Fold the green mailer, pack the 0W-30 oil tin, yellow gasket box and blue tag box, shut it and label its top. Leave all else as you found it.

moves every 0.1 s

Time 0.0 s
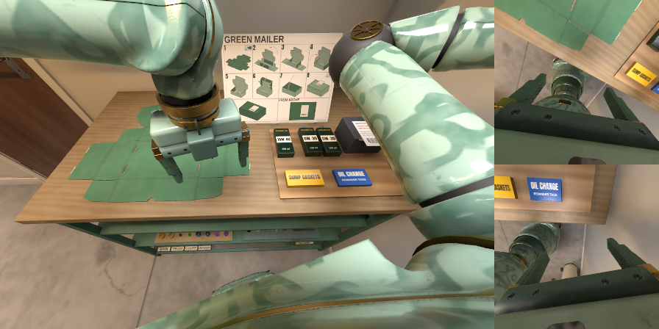C553 R606564291500600500596500529110e546527326 L482564296500600500596500530110e413503279

hold
R500498499 L500498499
R500494499e499493498 L500494499e502486495
R500488499e498487496 L500487499e504475491
R501482499501500500500e498482494 L501481498e505470489
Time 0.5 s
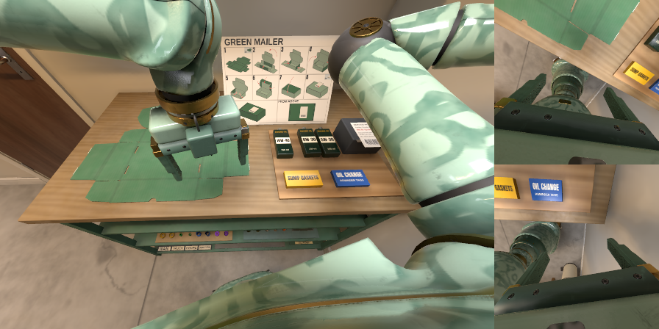C553 R606563292500600500596500529110e545527326 L482564297500600500596500530110e413501278

R501478498e498479493 L500478498501500500500e505470489
R500474499e497475492 L500474500e505468488
R500476500e496477493 L500476500e504472490
R500480500e497481494 L500480499e504477493
R500482499e498482494 L500482499e503479494
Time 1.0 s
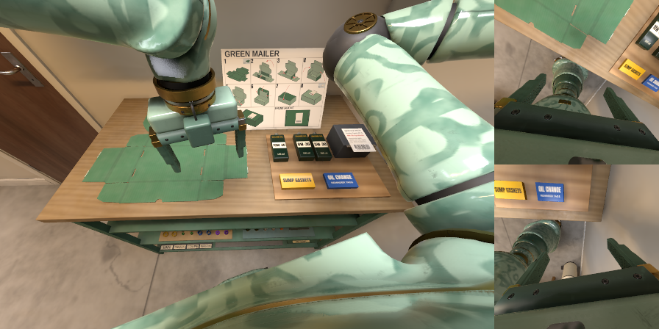C553 R605562296500600501596500529110e543526326 L481562301500600501596500530110e414496276

R500481500e498482494 L500481500e503478494
R500480499e498481494 L500480500e503477494
R500478499e498479494 L500478500e503476494
R500479500e498480494 L500479499e503477495
R500478500e497479494 L500478499e503476495
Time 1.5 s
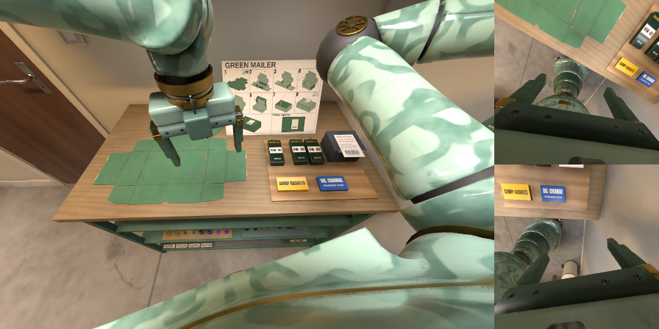C553 R604562300500600500596500529110e540527327 L480563305500600501596500530110e415496277

R500477500e498478494 L500477500e503476495
R500478500e498479495 L500478500e503476495
R500479500e498480495 L500479500e503477496
R499478500e498479495 L500478500e503477496
R499477500e498478495 L500477500e503476496
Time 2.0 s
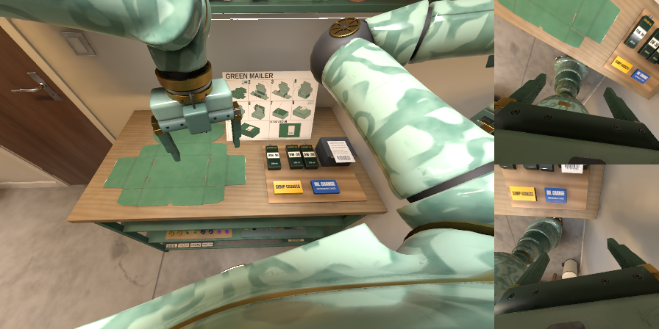C553 R603563303500600500596500529110e538528327 L479563308500600501596500530110e415495277

R500477499e499478496 L500477499e503476496
R500477499e499478496 L500477500e503476496
R500479500e498479496 L500479500e502477497
R500482500e498482497 L499482500499500500500e502479498
R500487500e499487498 L499487500e502483499
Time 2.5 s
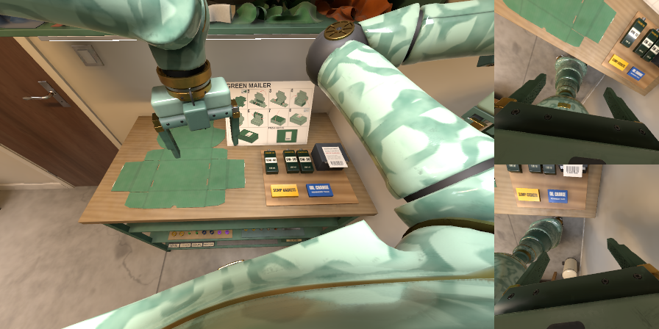C553 R602563305500600500596500529110e536528327 L478564311500600501596500530110e416493278

R500493500 L500493500e501490500
Le501496500
hold
hold
L500499499
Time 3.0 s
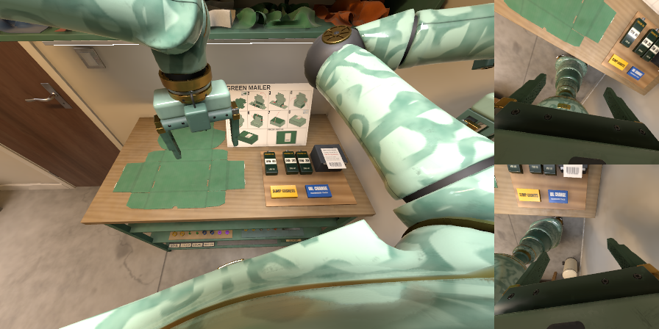C553 R602565306500600500596500529110e536529327 L478565311500600500595500530110e416494278

hold
B501503499
B502510495
B504521489
B507532484
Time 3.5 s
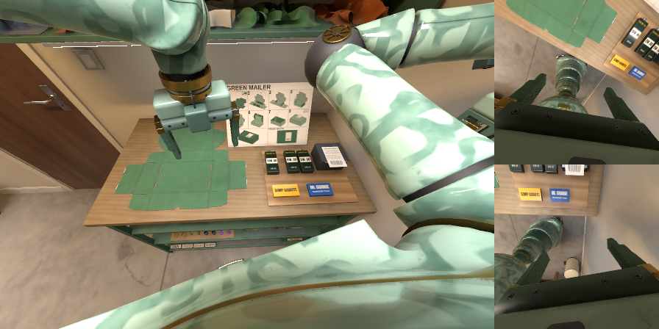C553 R602565306499600500596501529110e536529327 L478565311499600500595501530110e416494278

B510541479
B512550474
B514557471
B515562468
B515563468
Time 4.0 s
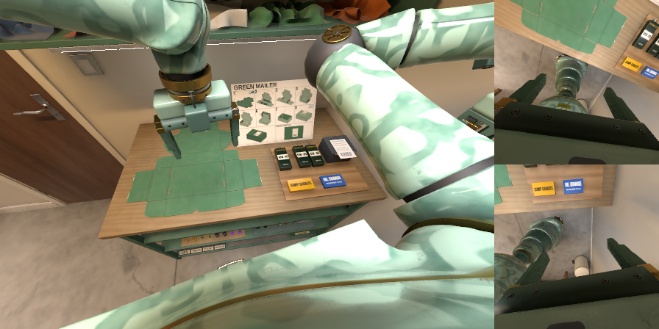C553 R602565306500600501596500529110e536529327 L478565311500600500595500530110e416494278

R500499500499500500500 B516564467
B516562468
B514558470
B512553474
B510545478
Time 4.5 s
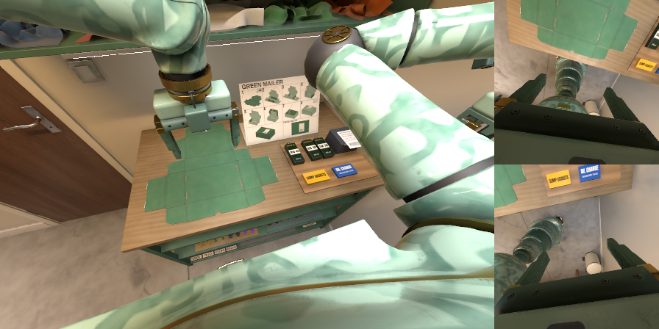C553 R602564306500600500596500529110e538529328 L478565311500600500596500530110e419494278

B508535482
B506524488
B503513494
R503501500
hold
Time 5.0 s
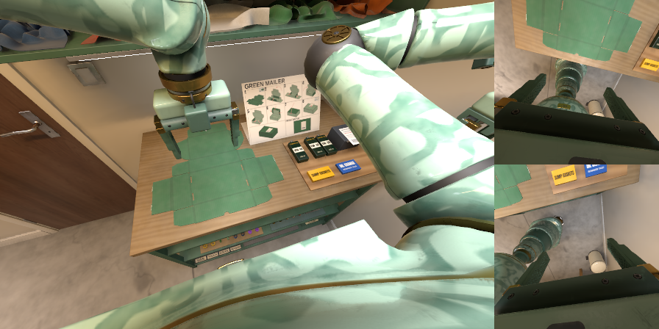C553 R602565306500600500596500529110e536529327 L478565311500600500596500530110e416494278

hold
hold
hold
hold
hold
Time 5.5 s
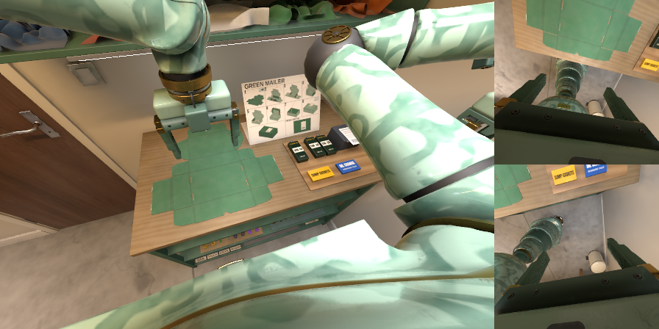C553 R602565306500600500596500529110e536529327 L478565311500600500596500530110e416494278

hold
hold
hold
hold
L500501500500501499500
L499503502500502498500
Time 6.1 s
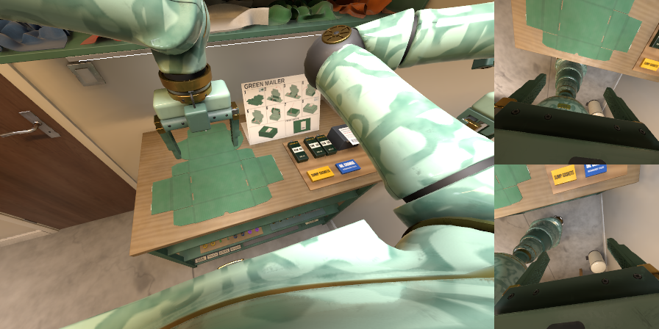C553 R602565306500600500596500529110e536529327 L478565311500600500596500529110e416494278

L497506506500504497500e490516506
L496510509501506496500e485525508
L493515512501507494500e480532508
L490519514502507493500e476540507
L486523516502507493500e474549506
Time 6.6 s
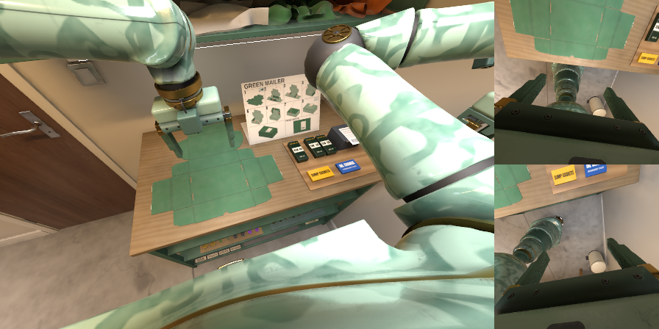C553 R602564306500600500596501529110e536529327 L475572317509600501598491519110e407508282

L481529518503506493500e473555502
Re500501500 L475535519504504493500e472557496
L468541517504503495500e473560490
L462545513504501497500e475559484
L457549508503500500500e477558478
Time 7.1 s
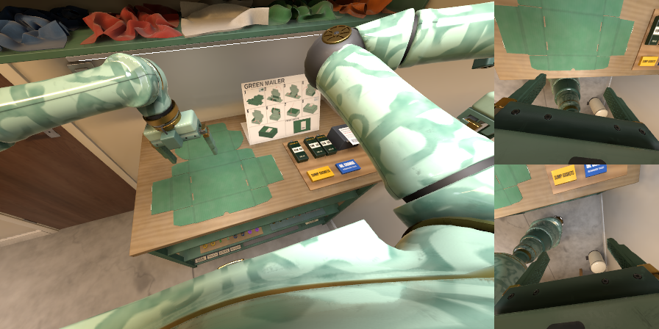C553 R602564306500600500596500529110e536529327 L460591326519598505597480510110e393539279

L453552502502499502500e480555473
L450554497501498504500e482550469
L449552491501497506500e484543466
L451548485500497507500e487536467
L455541483499498508500e490528470
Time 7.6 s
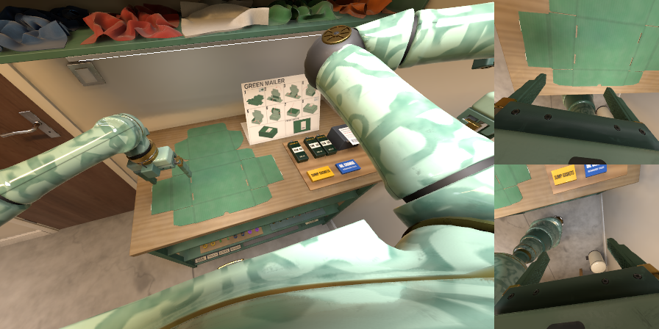C553 R602565306500600500596500529110e536529327 L435619323512599507598487513110e384563263

L461535482498499507500e493522474
L470526484498499506500e495515480
L479517488499499505500e496510485
L489509493
hold
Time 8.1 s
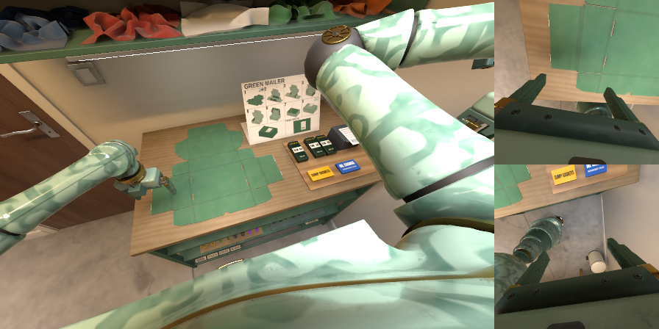C553 R602565306500600500596500529110e536529327 L420631316502600504599497515110e381571253

hold
hold
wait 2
R501499499500500499500
R503499498498501498500
R506498496497502496500
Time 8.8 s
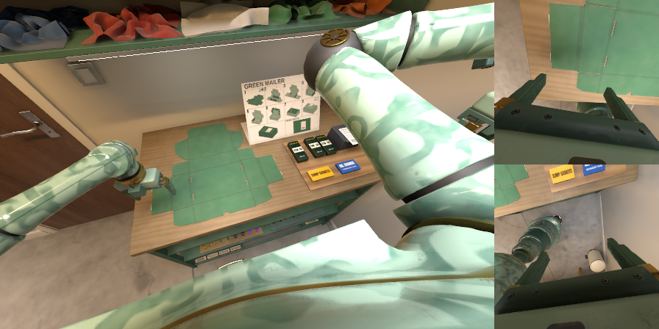C553 R603564305502600498596499528110e536530327 L420631316502600504599497515110e381571253

R510496494496503494500
R512495492495505492500e502512501
R514493490493506490500e502516501
R516491489492506487500e503520500
R518488489491506485500e504525500
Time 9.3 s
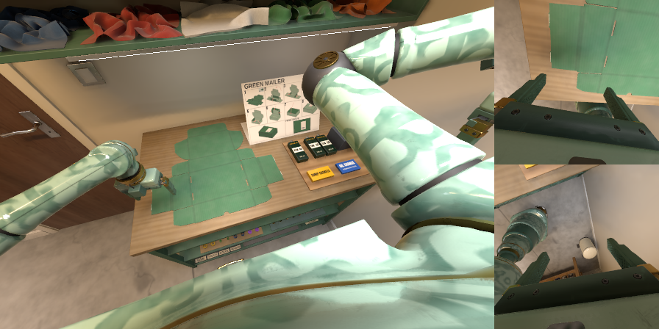C553 R610561301519597485597484520110e538538328 L420631316502600504599497515110e381571253

R519484489490507483500e506528499
R520480489489508480500e506533498
R520476490488507477500e506535496
R518471493488507474500e507539494
R515466496488506472500e509541491
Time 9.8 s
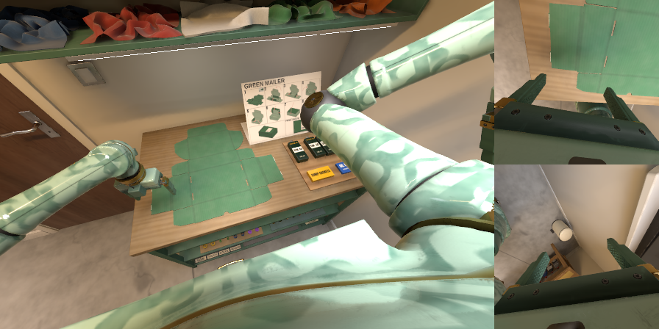C553 R620548296552577462585450514110e541554326 L420631316502600504599497515110e381571253

R512463501488505469500e510543487
R507460506488503466500e511545484
R501458513488500464500e513547480
R493457522488497462500e515547476
R484459531489494460500e517546472
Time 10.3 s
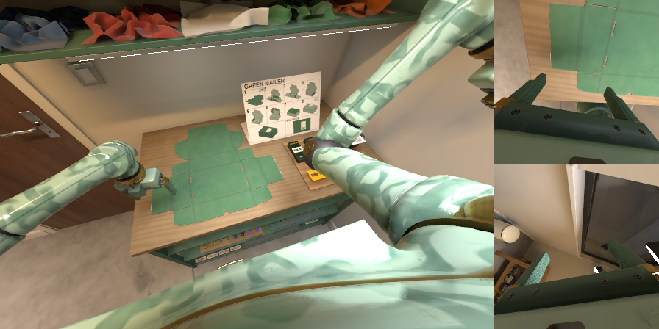C553 R620527303584522451539413528110e547577317 L420631316502600504599497515110e381571253

R475464539489490459500e518546467
R464472547488485459500e520544462
R454484554488480461500e522541457
R442498559487475462500e524539452
R432516560486469464500e525535448
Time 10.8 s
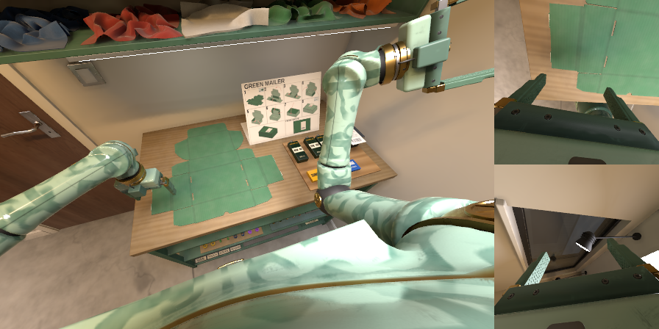C553 R597518331586450485461420546110e557600297 L420632316502600504599497515110e381571253

R423536558484464467500e526531444
R412556553480460469500e529525440
R395577546474455469500e532518439
R376591535468453465500e535509446
R371586520468460458500e532500468
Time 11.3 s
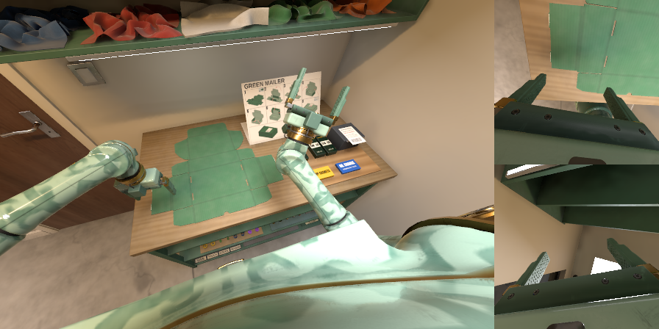C553 R542553355525427563403478512110e572611267 L420631316502600504599497515110e381571253

R380568508475470452500e527494493
R392553502485476448500e522492512
R407542498495479449500 L500500500
R418539493501480450500
R429539489505480452500
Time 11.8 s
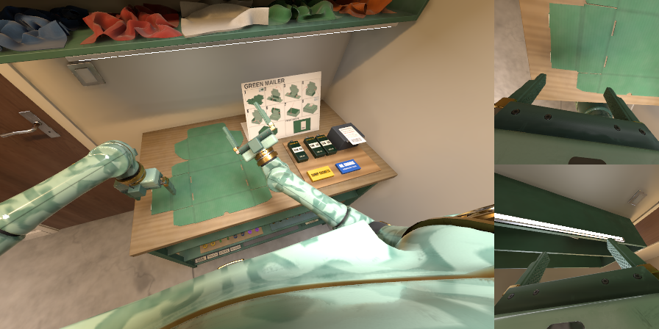C553 R490579355441457568426562475110e580607272 L420631316502600504599497515110e381571253

R441540485507479455500
R452542482507479457500
R464544481508479459500e506482533
R475545480509478460500e506480533
R487545481509478462500e505479531
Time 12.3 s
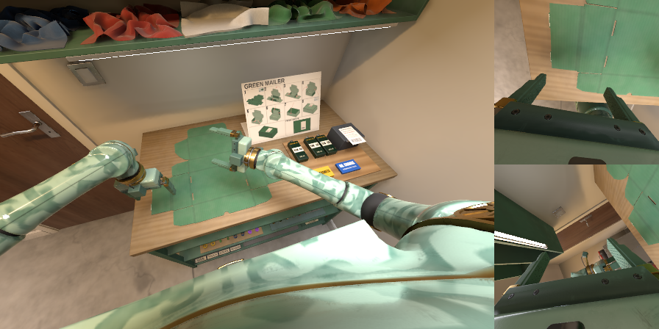C553 R470600346408504539492595471110e583600288 L420631316502600504599497515110e381571253

R499543483508480464500e504480528
R509541486508480465500e503479527
R518539490508481466500e503479525
R524534493508481468500e502480523
R530529496507482470500e502480521
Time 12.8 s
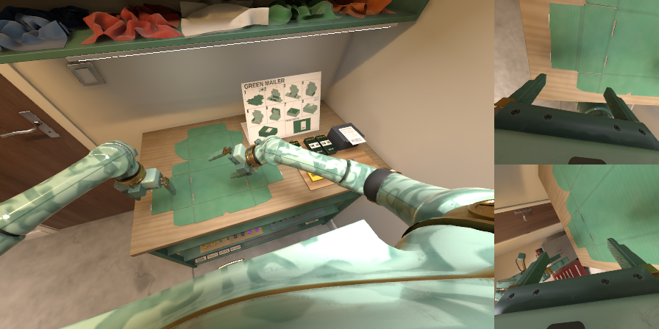C553 R475623339418557512556582493110e585590301 L420632316502600504599497515110e381571253

R534524499506484472500e501481519
R537519502506485473500e501481517
R537514503505486474500e500482516
R537509506504487476500e500483514
R536505507504488478500
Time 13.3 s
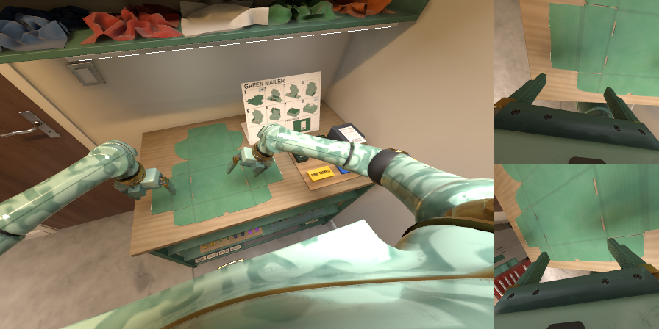C553 R496633340456590500588543520110e586581309 L420631316502600504599497515110e381571253

R535501508504489481500
R533499508503490482500
R530497509502492484500
R526496509502493486500
R523495508502493488500
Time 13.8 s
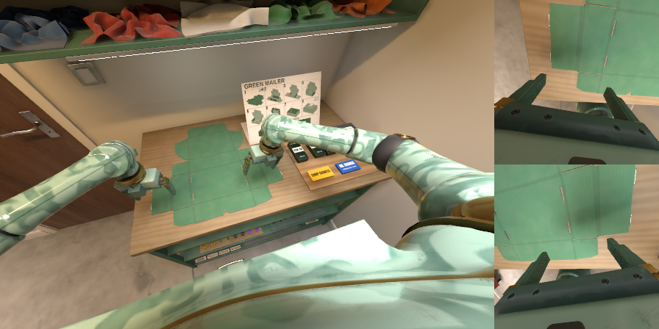C553 R512633344483599500592515536110e587573313 L420631316502600504599497515110e381571253

R520495506502494489500
R516495506502496491500
R512496504501497494500
R508497503501498496500
R504499501e499502499
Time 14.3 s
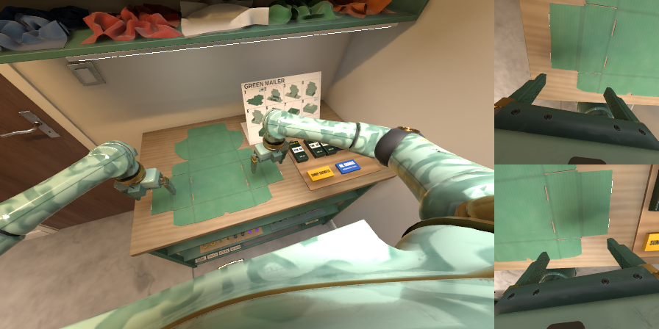C553 R519632346495600502591503542110e587570315 L420631316502600504599497515110e381571253

R501499500500500499500
hold
hold
R501502498500500500460 L502502498499499500460
R502515489499504501460 L509515492499496498460
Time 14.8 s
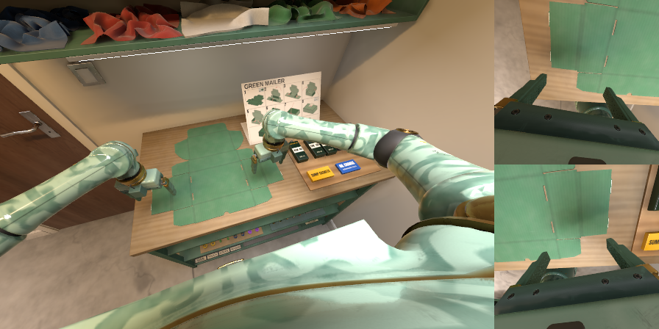C553 R519632346496600502591503542108e587571315 L420632316502600504599497516108e381571253

R504529480497507502460 L517529484499493497460
R504534476497508502473 L520533481499492496473
R504529479498507502500 L518529484499493496500
R502520485498505502500 L513520489499495498500
R501511491499503501500 L507512493499497499500
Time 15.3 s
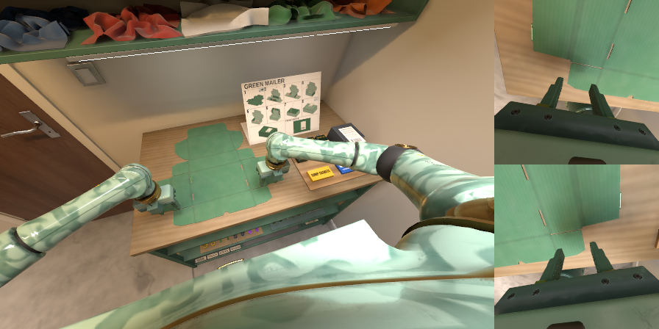C553 R521647336492600498595508530050e590578309 L429647308507600502596492528050e384579249

R501505496499502501500 L503504497
hold
R500499500500500500500
L500500500
hold
hold
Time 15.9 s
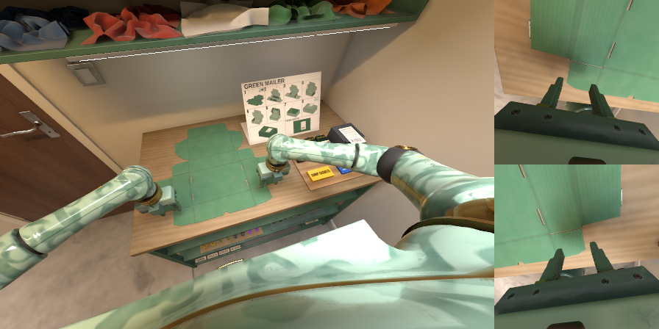C553 R521648335492600497595508529050e590578308 L429648308508600502596492528050e384580249

hold
R501523498 L499522499
R501544496 L498543499500501500500
R500541496 L499541499
R500525498 L500525500
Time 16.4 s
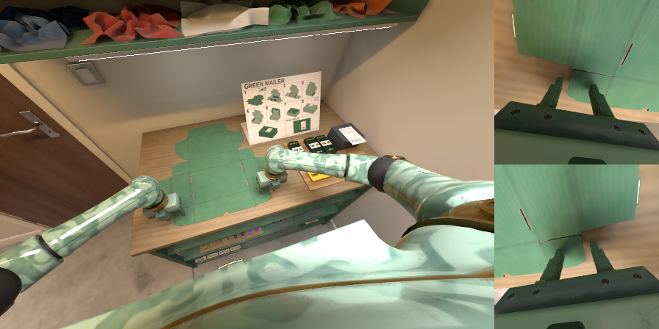C553 R521661334492600497595508529050e587584306 L429661307508600501596492527050e389585248

R500512499 L500511500501500500500
hold
hold
R496504497 L505504501
R491502496 L509502502
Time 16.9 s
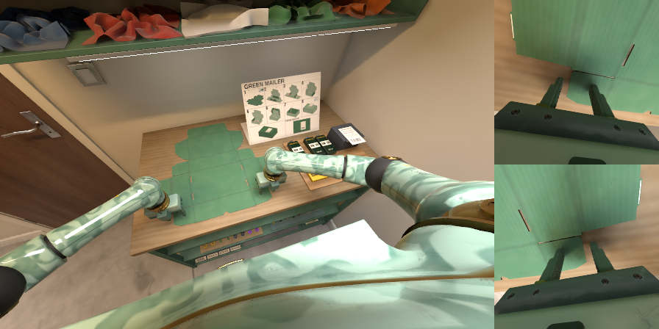C553 R520662335494600498595506529051e586584306 L429662308506600502596494528051e389586249

R488501494 L513501503
R487501494 L513500504
R491499496 L510498503
R493496497 L506496502
R493491497 L507490501
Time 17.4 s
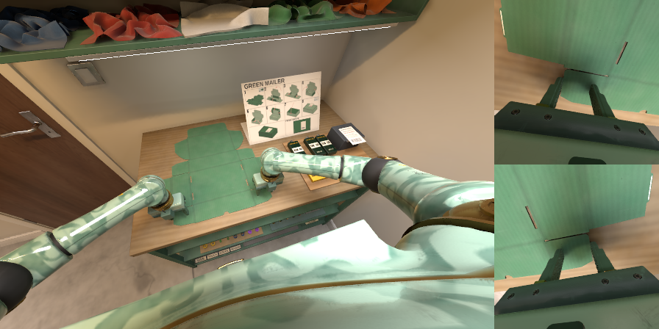C553 R518661333494600498596506529051e584585306 L432661309506600501596494528051e391586250

R492486497 L508485501
R490482496 L510482502
R488480495 L513481503
R485480495 L515480504
R485483495499499504500 L515482504
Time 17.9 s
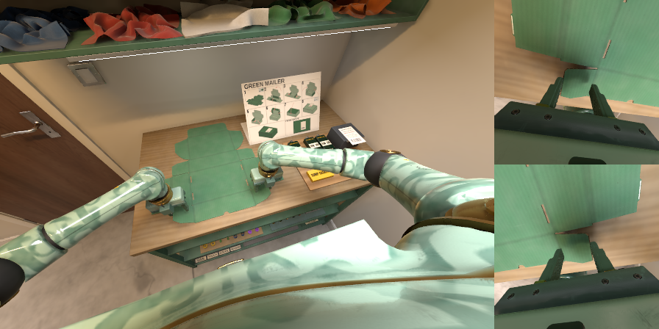C553 R515651333494600498596506529051e585582309 L435651310506600501596494528051e389583252

R500493499498499508500 L500493499502501493500
R516507504496499511500 L483508495504500488500
R517522505496500511500 L482522495504500488500
R507529502498500510500 L493528497503500490500
R495521498499500507500 L505521500502500494500
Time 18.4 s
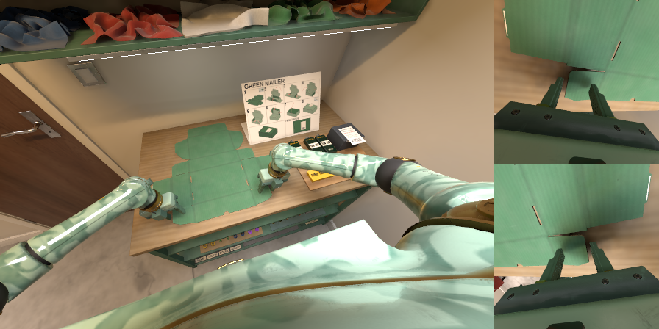C553 R519658334479598493593522529050e591583304 L430658308521598505594478527050e386585245

R488506496499500504500 L510508503
R487488496498500506500 L508501502
R487476496497500510500
R482470494496500513500
R477471492496500513500
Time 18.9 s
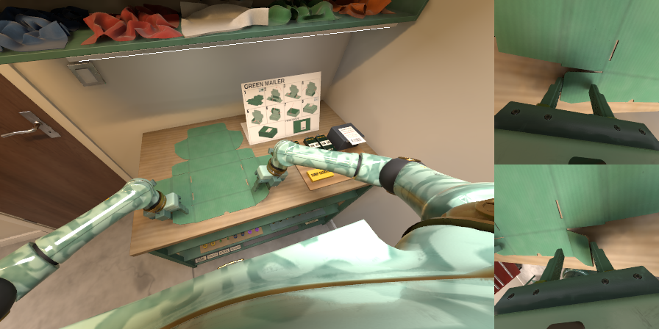C553 R512650332464593489589538527050e593582303 L433660309522597506593477527050e388586245

R475475492497500511500
R472480491497500510500
R470488490498500507500
R469495490499500504500
R470504490 L501499500
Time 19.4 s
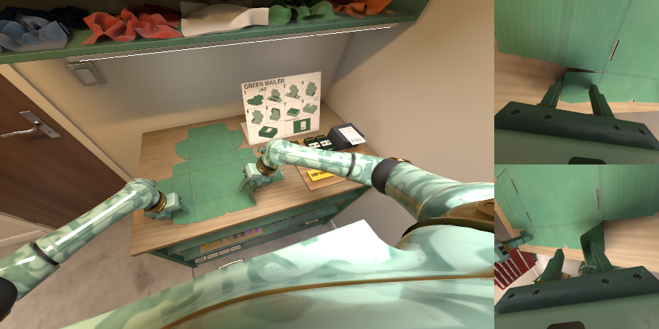C553 R498643327453587486583549526050e589584304 L433660309523597506593476527050e388586245

R473511491 L502497501500500499500
R477517492 L506487502502500494500
R482521494 L509476503504500489500
R487523495 L514471503504500487500
R492522496500500500500 L519471505503500488500
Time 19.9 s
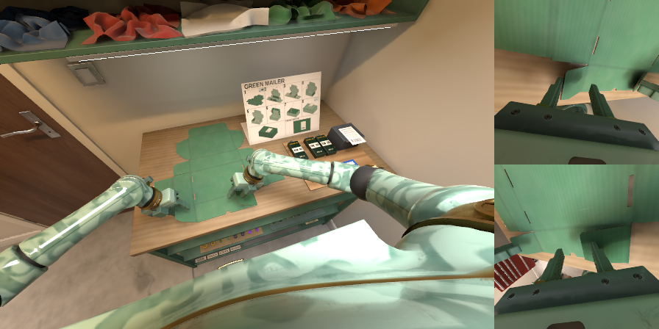C553 R487652324453587486583549526050e578590304 L437652310535593510590464526050e385584243

R496514498 L524474507503500489500
R500505500 L527480508503500491500
R499501500 L493506498499500503500
hold
R499500499
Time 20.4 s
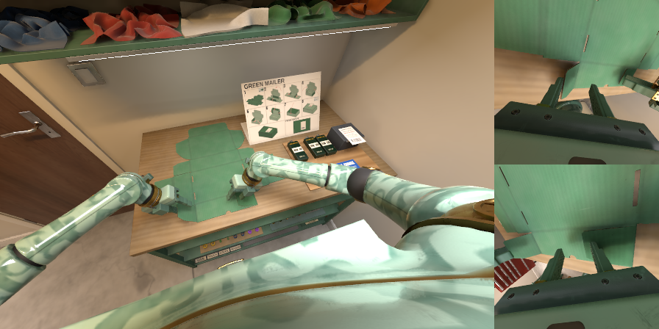C553 R486655324453587486583549526050e577592303 L440648311540591511587459526050e385584243

L500500499
hold
R501500500 L507497501501500499500
R501501500499500501500 L521489506502500495500
R502502500 L533485510503500492500
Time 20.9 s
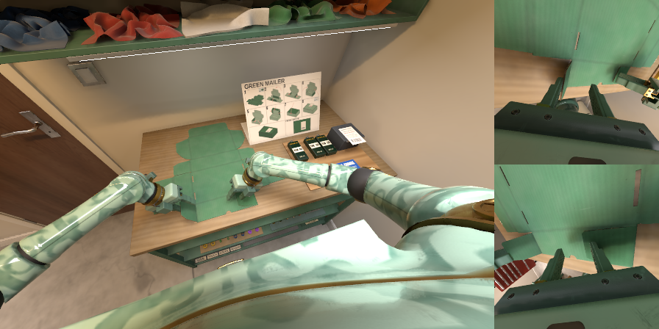C553 R486655324452586485583550525049e577592303 L446645313544589513585454525050e386584244

L536490511502500494500
L534498510501500497500
L530506509
L526513507
L522518506
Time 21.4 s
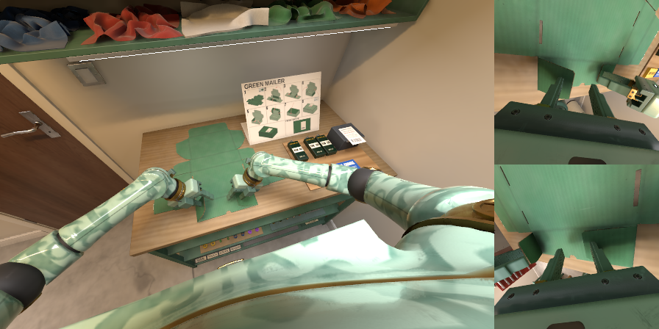C553 R486655324452586485582550525049e577592303 L462647317548587514583450524050e394589250

L517521504
L512522503
R503502493 L509519495
R508502476 L510510477
R513502460 L512503461
